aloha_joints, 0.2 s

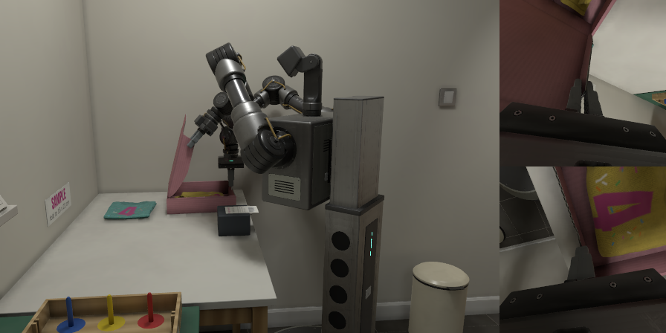R joints 117 13 -127 105 -54 18 -133, 513 -137 76, 0 0 -100, 75 67 0, 0. L joints 140 -15 -123 95 -83 25 60, 529 92 279, 42 54 -73, -84 53 -9, 7. Torso joints 596. Base. Camera -615 1251 534, 58 -79 -21, -80 -59 0
[2.444, -0.261, -2.151, 1.666, -1.456, 0.429, 1.041, 0.06, 2.050, 0.233, -2.222, 1.832, -0.947, 0.318, -2.326, 0.00, 0.596, 0.000, 0.000, 0.000]

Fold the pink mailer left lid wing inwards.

[2.443, -0.263, -2.152, 1.663, -1.456, 0.430, 1.039, 0.41, 2.046, 0.233, -2.224, 1.831, -0.946, 0.316, -2.328, 0.00, 0.596, 0.000, 0.000, 0.000]
